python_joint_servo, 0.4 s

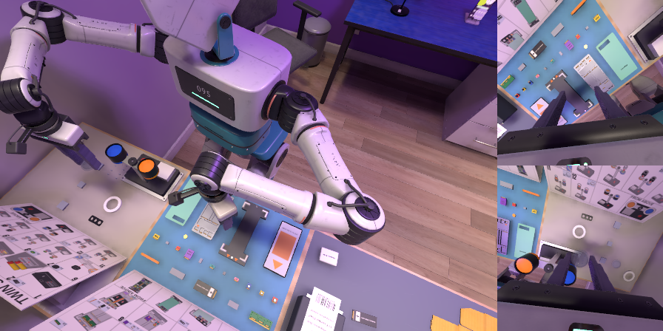R joints 117 40 -103 96 -69 93 35, 467 -195 205, 1 0 -100, 32 -95 0, 44. L joints 98 53 -82 126 -78 98 -130, 351 200 147, 0 0 -100, -39 -92 0, 72. Torso joints 304. Base. Camera 496 387 826, -41 -27 -87, -58 81 2
right.servo_j([2.046, 0.696, -1.791, 1.667, -1.209, 1.627, 0.616])
right.gripper.move(0.044)
left.servo_j([1.704, 0.934, -1.436, 2.196, -1.362, 1.719, -2.261])
left.gripper.move(0.072)
torso.move(0.304)
base.move(0.000, 0.000, 0.000)

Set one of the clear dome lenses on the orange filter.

right.servo_j([2.096, 0.575, -1.740, 1.824, -1.116, 1.583, 0.888])
right.gripper.move(0.039)
left.servo_j([1.707, 0.934, -1.434, 2.196, -1.360, 1.720, -2.262])
torso.move(0.303)
